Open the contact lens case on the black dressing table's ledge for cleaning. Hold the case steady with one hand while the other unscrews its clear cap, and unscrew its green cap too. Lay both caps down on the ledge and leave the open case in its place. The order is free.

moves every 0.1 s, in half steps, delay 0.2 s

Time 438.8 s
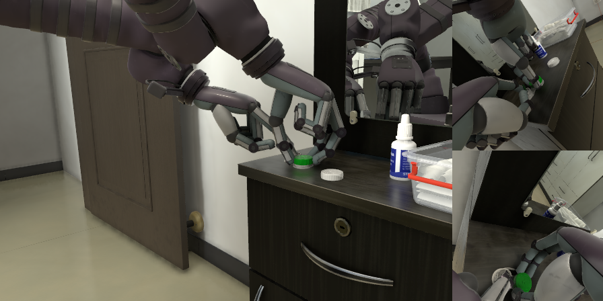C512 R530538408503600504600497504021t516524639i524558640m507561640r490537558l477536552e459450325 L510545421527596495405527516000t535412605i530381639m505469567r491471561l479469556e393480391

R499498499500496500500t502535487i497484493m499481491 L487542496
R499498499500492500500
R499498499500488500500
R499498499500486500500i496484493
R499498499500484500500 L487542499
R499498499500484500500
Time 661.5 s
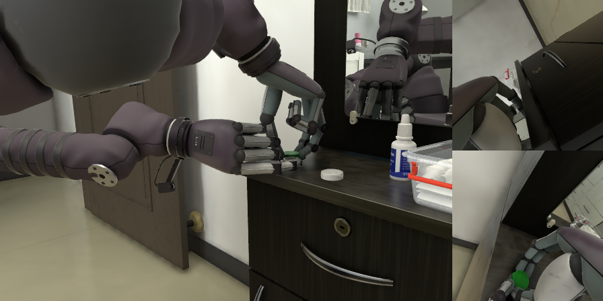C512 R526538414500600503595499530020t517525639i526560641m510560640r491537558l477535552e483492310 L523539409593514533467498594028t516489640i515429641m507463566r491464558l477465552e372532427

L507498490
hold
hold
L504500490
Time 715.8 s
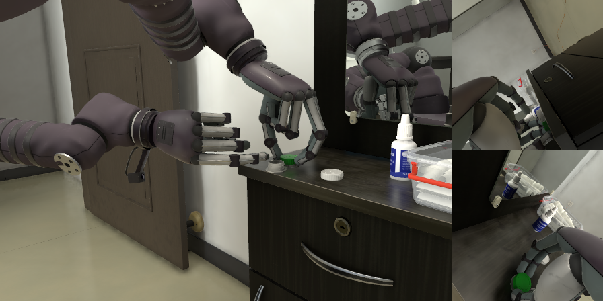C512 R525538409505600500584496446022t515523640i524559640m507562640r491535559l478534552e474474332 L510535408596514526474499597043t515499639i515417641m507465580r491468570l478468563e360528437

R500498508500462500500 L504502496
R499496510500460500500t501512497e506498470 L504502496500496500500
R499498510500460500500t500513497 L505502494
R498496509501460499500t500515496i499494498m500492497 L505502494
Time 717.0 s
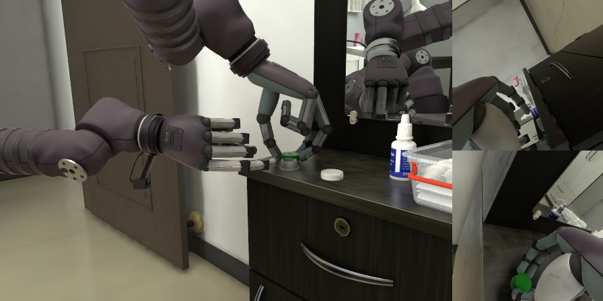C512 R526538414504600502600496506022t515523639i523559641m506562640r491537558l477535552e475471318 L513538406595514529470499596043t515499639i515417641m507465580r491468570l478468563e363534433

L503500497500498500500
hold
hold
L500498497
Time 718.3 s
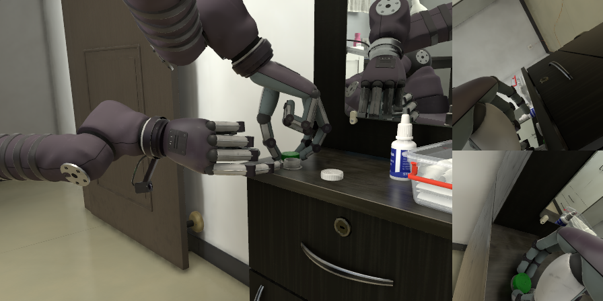C512 R526538414503600503599496515025t515521639i524561641m506563640r491537558l477535552e476471316 L514538405594514531469499595043t515499639i515417641m507465580r491468570l478468563e364537431

Ri500503500m500501500r500498503l500499503
Rr500497507l501497506
Ri500501500r500496508l501497507
Rr500498508l501498507
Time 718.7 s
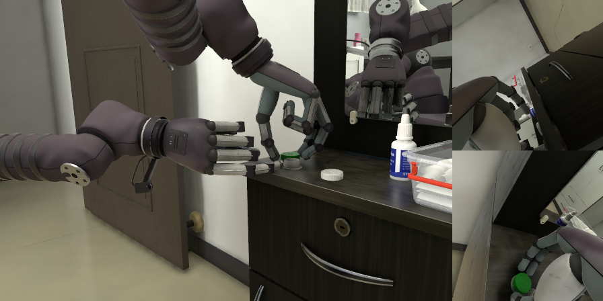C512 R526538414503600503599496515033t515518639i523565641m506566640r491535560l477535553e476471316 L514538405594514531469499595043t515499639i515417641m507465580r491468570l478468563e364537431

Rr500499505
Rr500500503l500500503
R499498499501498499500
R499498499503492500500r500500501l500500501
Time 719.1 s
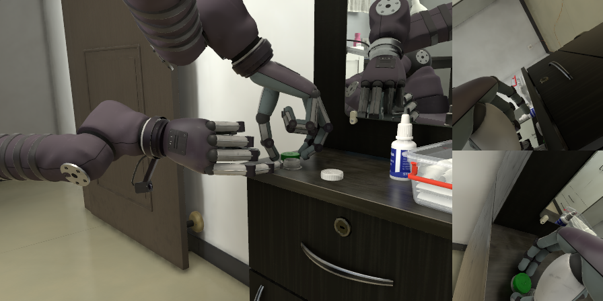C512 R526538414503600503599496515033t515518639i524566641m506566640r491532569l478532561e476471316 L514538405594514531469499595043t515499639i515417641m507465580r491468570l478468563e364537431

R499498499503486500500 Li500501500
R500498497503478503500 L501498501t500496500i500505499m500500499l500500499
R499498499503472503500 L506498503t500501500i500501500m500499500l500501500
R500498497504472504500 L512500505t500500501
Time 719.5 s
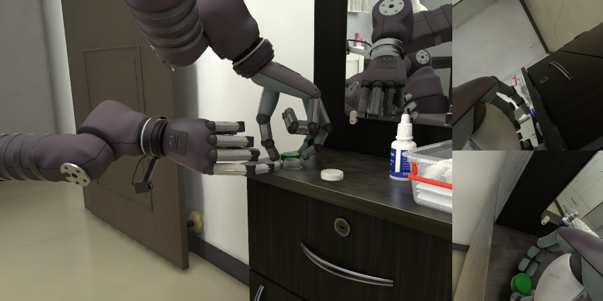C512 R526538414503600504598496521033t515518639i524566641m506566640r491532570l478532562e476471314 L514538405594514531469499595042t515499639i515418641m507465580r491468570l478468563e364537431

R500498497504476501500 L514500505t500501500m500500501
L516500506500502500500
Rt500505500i500495500m500496500 L516500506l500499500
L517500508
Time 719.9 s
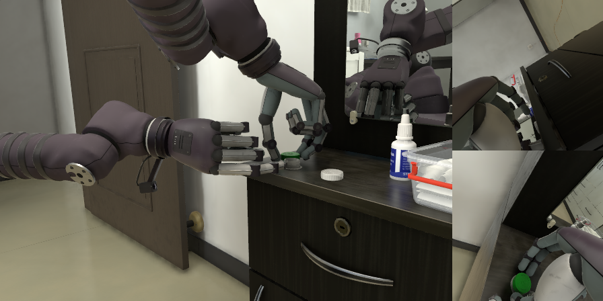C512 R526538414501600506594497534033t515518639i524566641m506566640r491532570l478532562e476471310 L517539406594514531469499595042t515498640i515418641m507465580r491468570l478469563e366535431

Ri500495500m500496500 L517500505
Rt500501500i500500499m501500500 L519500506
Rt500506499i500498499m500497499r500500499l500500499 L517500505500502500500
Rt501512497i499495498m500495497r500500496l500500497 L516500506
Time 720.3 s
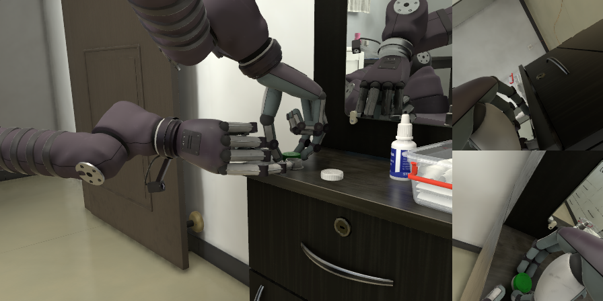C512 R526538414501600506594497535026t515521640i524561641m506563640r491532570l478532562e476471309 L519539407594514530470499595042t515498639i515418641m507465580r491468570l478468563e368531430

R497498500t501515496i499493498m500493497 L516498506
Rt501514497m500493497r500500496l500501497 L513496504
Ri499494498m500492497r500501496l500501497 L510498504
Rl500501497
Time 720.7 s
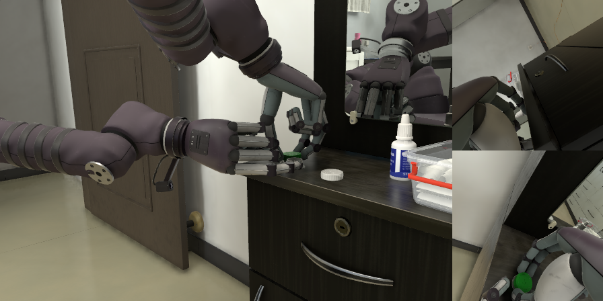C512 R526538414501600506594497535023t515524639i523560640m506563640r491532566l478532560e476471309 L522539408595514529471499596042t515498639i515418641m507465580r491468570l478468563e371527429

Rr500501497l500501497
Rt500509498i499497499m500494498r500501497l500501497
Rr500501497l500501497
Rr500501497l500501497
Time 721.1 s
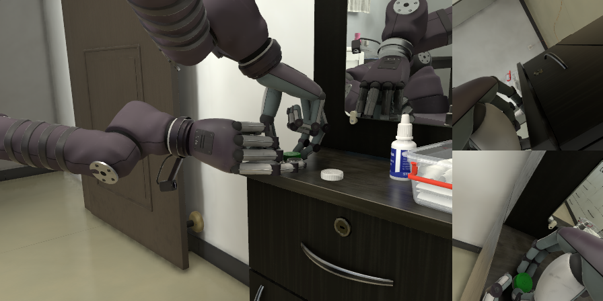C512 R526538414501600506594497535023t515524639i523559640m506563640r491534562l478533556e476471309 L523539408595514529471499596042t515498639i515418641m507465580r491468570l478468563e372526429

Rr500501497
Rt501516496i499493498m499491497r500501499l499501499
Rt502524493i499489496m499487495
Rt502525493m499486495r500501500
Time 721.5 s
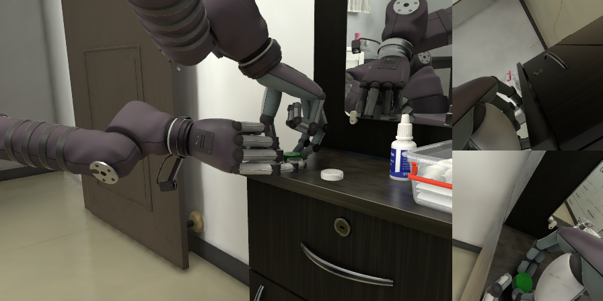C512 R526538414501600506594497535023t515524639i523560640m506563640r491535558l477535552e476471309 L523539408595514529471499596042t515498639i515418641m507465580r491468570l478468563e372526429

Rt502525493i498489497m500486495
hold
Ri498489496
hold
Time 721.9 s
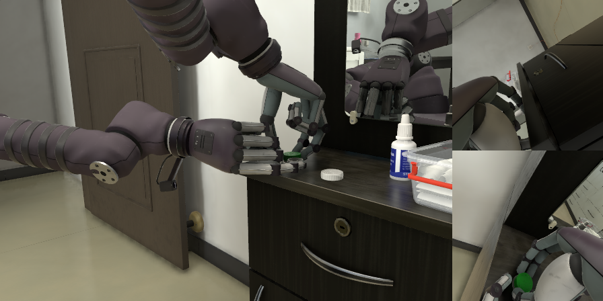C512 R526538414501600506594497535021t516525639i524559640m506562640r491536558l477535552e476471309 L523539408595514529471499596042t515498639i515418641m507465580r491468570l478468563e372526429

hold
Rt502533488i497485494m499482492
Rt503535487m499481491
Rt503537486i497483493m499479491
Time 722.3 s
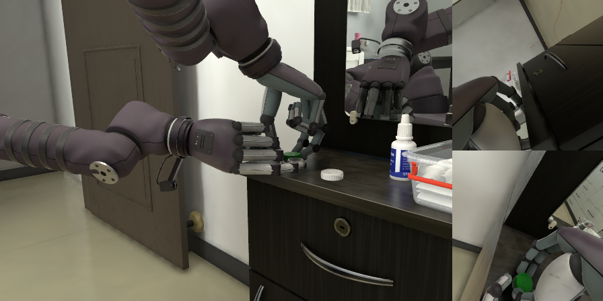C512 R526538414501600506594497535021t515525639i524558640m506562640r491536558l477535552e476471309 L523539408595514529471499596042t515498639i515418641m507465580r491468570l478468563e372526429

hold
hold
hold
Rt502528491i497489496m501484493
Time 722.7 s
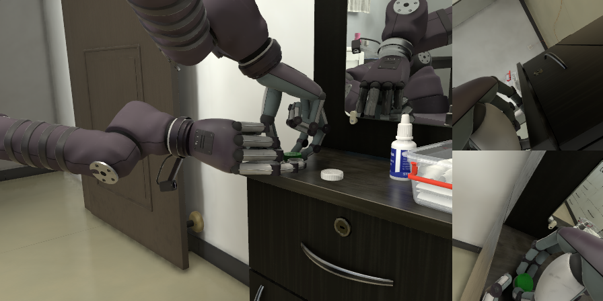C512 R526538414501600506594497535019t515525639i524556639m504562640r491536558l477535552e476471309 L523539408595514529471499596042t515498639i515418641m507465580r491468570l478468563e372526429

Rt501510498i499496499m501494498
Rt500499500i500501500m500501500
Rt500497500i500503500m499503500
Rt500496500i500504500m499505500
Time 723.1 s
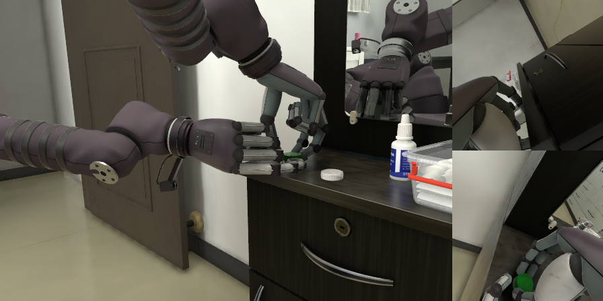C512 R526538414501600506594497535021t515524639i524557640m505562641r491536558l477535552e476471309 L523539408595514529471499596042t515498639i515418641m507465580r491468570l478468563e372526429

Rt500494500i500507500m501506500r500498505l501498504
Rt500495500m502504500r500496508l501497507
Rt500498500m502499500r500496508l501497507
Rr500499506l500499506
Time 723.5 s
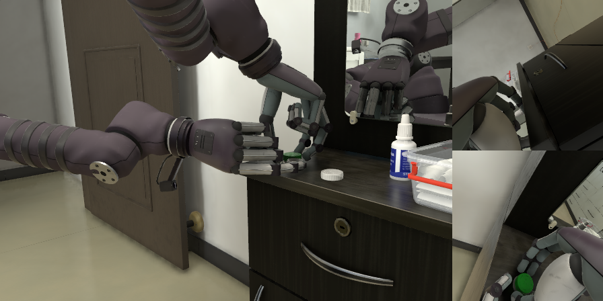C512 R526538414501600506594497535033t515518639i524564640m505568641r491535561l477534554e476471309 L523539408595514529471499596042t515498639i515418641m507465580r491468570l478468563e372526429

Rr500500504
Rr500500503
Rl500500501
hold
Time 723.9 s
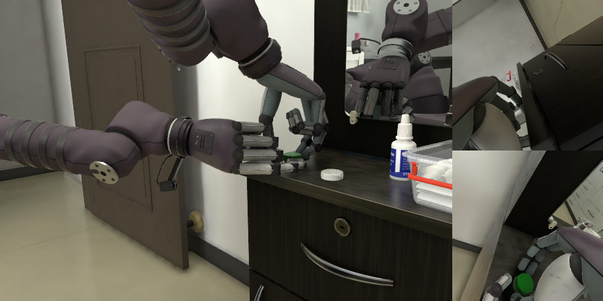C512 R526538414501600506594497535034t515518639i524566640m506566641r491532570l478532562e476471309 L523539408595514529471499596042t515498639i515418641m507465580r491468570l478468563e372526429

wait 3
R499498499500498500500
R499498499500494500500
R500498497500488500500e505510491
R501498496499480499500
R501498496499474499500
R501498499499474499500
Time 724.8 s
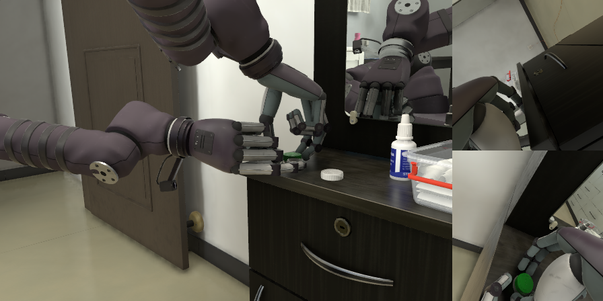C512 R526538414501600506593497537034t515518639i524566640m506566641r491532570l478532562e476471309 L523539408595514529471499596042t515498639i515418641m507465580r491468570l478468563e372526429

R503498497499478499500
L499496501
hold
hold
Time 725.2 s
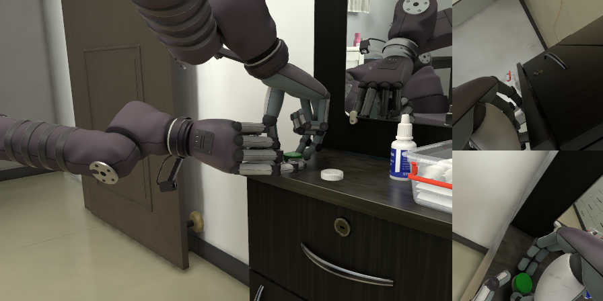C512 R526538413500600505587497550033t515518639i524566640m506566641r491532570l478532562e476472306 L523540408595514529471499596042t515498639i515418641m507465580r491468570l478468563e372526428

Lm499500499
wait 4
R496498499 Lm501500501
hold
hold
Rt500498501
hold
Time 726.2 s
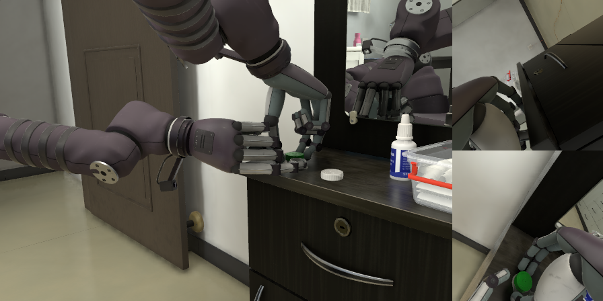C512 R527538413500600505585497552033t515519639i524566640m506566641r491532570l478532562e476472306 L523539409595514529471499596042t515498639i515418641m507465579r491468570l478468563e372526429

hold
Rt500498500
R499498499500502500500 L499498499t500498500i500503499
R499498499499506499500 L498498496t500492500i500509499m500500498r500500498l500500498
R501498499499510499500 L500498494500498497500t500498500i500503500m499500500r500500501l500500499
R503496500499512499500 L500498492500496497500t500492500i500508499m500500498r500500498l500500498
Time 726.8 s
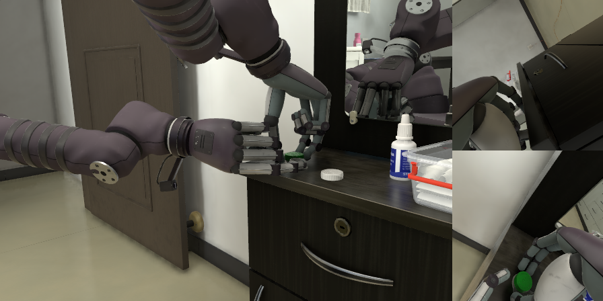C512 R527538413500600505585497552033t515518640i524566640m506566641r491532570l478532562e476472306 L523539409595514529471499596041t515498639i515418641m507465579r491468570l478468563e372526429

R503498500499510499500 L501498493500494497500t500503500i500496501m500500502r500500501l500500501
L500498492500492497500r500500501
Rt500506500i500496501m500495500 L500498494499492499500i500494501
L501498496499492499500i500498500
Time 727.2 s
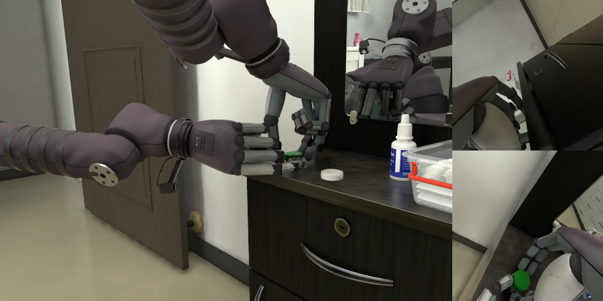C512 R527538413501600504588497547035t515517640i524566640m506566641r491532570l478532562e476472307 L524539408594513531469499595032t515492640i515425640m507465578r491468568l478468561e372530427

Rt500506499i500495500m500494499 L503498497500492500500
Rt500503499i499498499m500499499 L503498497501494499500
Rt501509498i499496498m500497498r500501499l500500499 L501498499501494499500
Rt501516496i498494497m500494497r500500496l500500497
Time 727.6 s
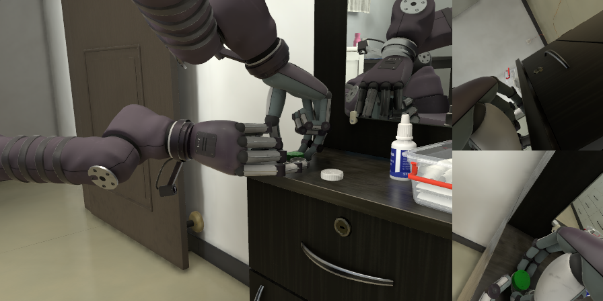C512 R527538413501600504589497546029t515519640i525563641m506563641r491532570l478532562e476472308 L524539407593513535465500593039t515496640i515419641m507465580r491468570l478468562e373537423

Rt502521495i498491497m500491497r500500496 L500498500499496499500
Rr500500496l500501497
Rr500501496l500501497
Rl500501497
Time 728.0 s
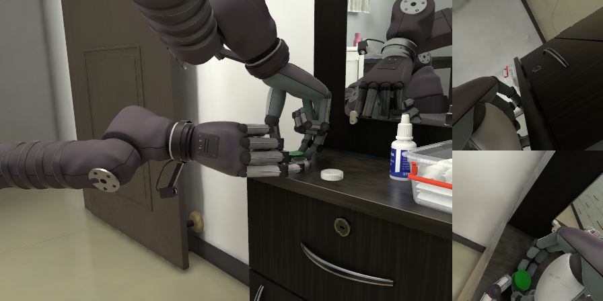C512 R527538413501600504589497546029t514520640i524563640m506563640r491532566l478532560e476472308 L525539407592512537462500593039t515496640i515419641m507465580r491468570l478468562e373540422

Rr500501497l500501497
Rr500501497l500501497
hold
Rr500501497l500501497
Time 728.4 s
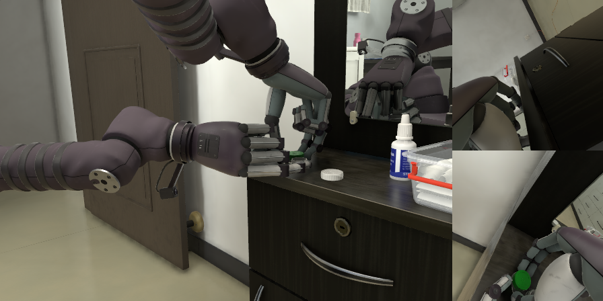C512 R527538413501600504589497546029t514520640i523563640m506563641r491533562l478534556e476472308 L525539407592512538462500592039t515496640i515419641m507465580r491468570l478468562e373540421

Rt503524494i499489497m499489495r500501498
Rt504536488i498483494m499483492r500502499
Rt505541485i497481493m499480491r500502499
Rt506542485l499501500
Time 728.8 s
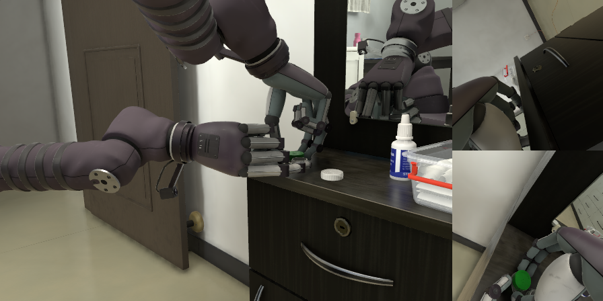C512 R527538413501600504589497546028t514520640i524563640m506563641r491535559l478535553e476472308 L525539407592512538462500592039t515496640i515419641m507465580r491468570l478468562e373541421

Rt506539485i497482493m500479491
hold
Rt504538485
hold
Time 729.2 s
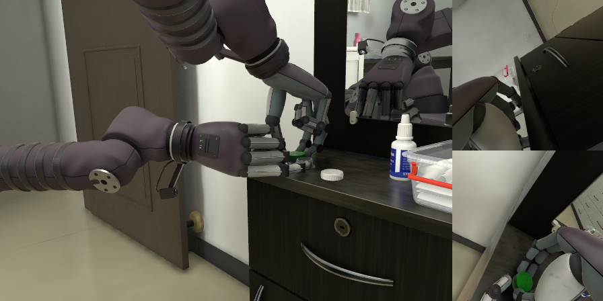C512 R527538413501600504589497546021t514524639i524558639m507562640r491537558l477536552e476472308 L525539407592512538462500592039t515496640i515419641m507465580r491468570l478468562e373541421

hold
hold
hold
R497496500500506500500 L499498501
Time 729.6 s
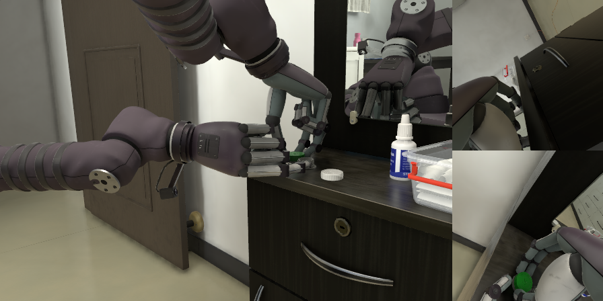C512 R527538413501600504589497546021t513524639i525558639m508562640r491537558l477536552e476472308 L525540407592512538462500592039t515496640i515419641m507465580r491468570l478468562e373541421

R499496501500512500500t507539485m498478490l500500499 L501496501
R499498501500518500500
R499498501500524500500 L503496503501502499500
R497498503500528500500e502506521
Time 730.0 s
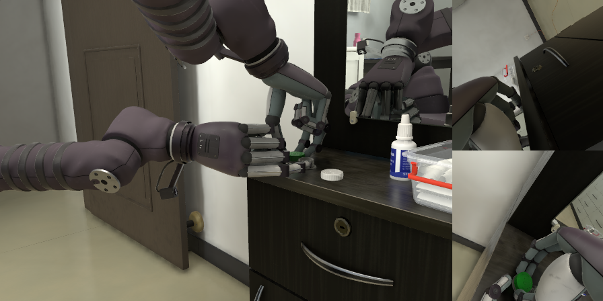C512 R527538413501600504590497543021t513524639i525558639m508562640r491537558l477536552e476472309 L525539408592512538462500592039t515496640i515419641m507465580r491468570l478468562e374540421

R497498503500528500500 L502496504
R497498503501524499500 L501496501500502500500
R499498501501520499500 L501498501
L501498501500502500500
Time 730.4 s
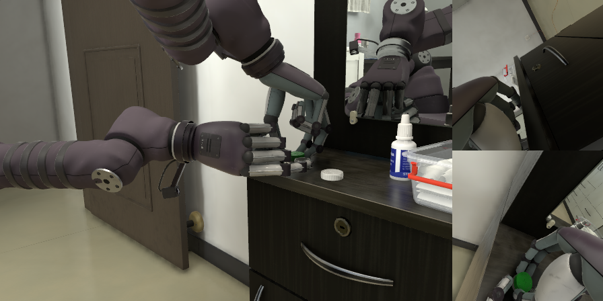C512 R527538413501600504595498531021t513524639i525558640m508562640r491537558l477536551e476472311 L525539408592512537463500593039t515496640i515419641m507465580r491468570l478468562e374539422

hold
R497498500
hold
hold
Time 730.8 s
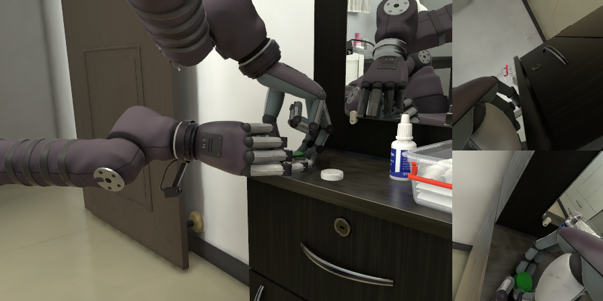C512 R527538414502600504597497523021t513524639i525558640m507562640r491537558l477536551e476472313 L526539408592512536464500593039t515496640i515419641m507465580r491468570l478468562e374537422

Lt500496500i500505500
L497498500
Lt500496500i500505500
Lt500502500i500506500
Lt500499500i500505499m500500499r500500499
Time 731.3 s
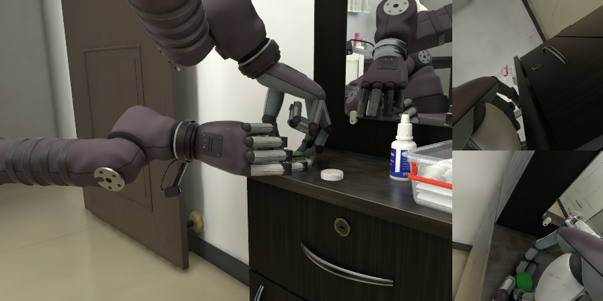C512 R527538414502600504597497523021t513524639i525558640m507562640r491537558l477536551e476472313 L526539408592512536464500593035t515494640i515423641m507465580r491468570l478468562e374537422

Lt500492500i500510498m500500496r500500497l500500498
Lt501484499i501516496r500500496l500500497
Lt501483499i502517496m500500496r500500496
Lt501481498i502520495m500500496r500499496l500499497
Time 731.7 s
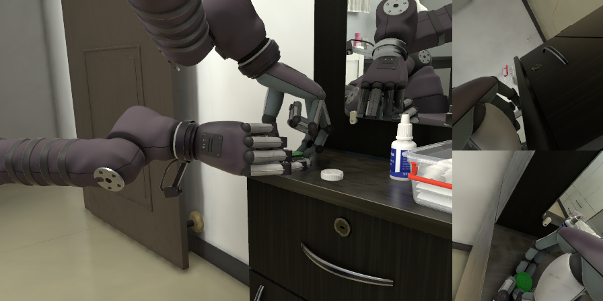C512 R527538414502600504597497523021t514524639i525558640m507562640r491537558l477536551e476472313 L526539408593512536464500593033t515494640i515426641m507465579r491468569l478468562e374537422

Lm500500496r500499496l500499497
Lt501481498m500500496r500499497l500499497
Lm500500496r500499497l500499497
Lm500500496r500499497l500499497
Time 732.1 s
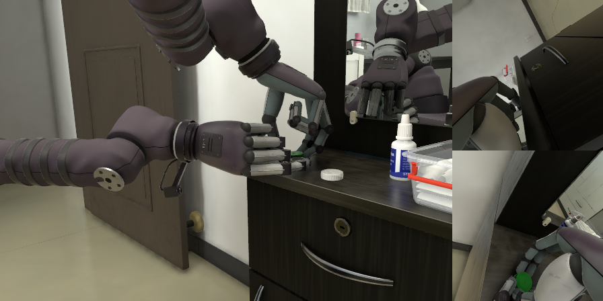C512 R527538414502600504597497522021t515524639i525558640m507561640r491537558l477536551e476472313 L526539408592512536464500593031t515492640i515427640m507465573r491467563l478467557e374537422

hold
Lm500499497r500499497l500499497
hold
hold
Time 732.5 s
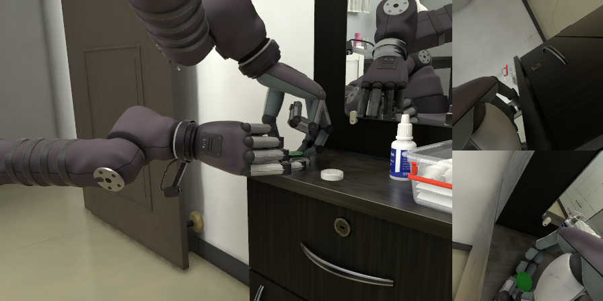C512 R527538414502600504597497522021t515524639i525558640m507561640r491537558l477536551e476472313 L526539408592512536463500593031t515492640i515427640m507464567r491465559l478466553e374537422

Lm500498499r500499499l499499499
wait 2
Rt505547478i495479490m498474486
R496498499t505549477i495478490
R494498500t505549476m496473485
Rt504550476
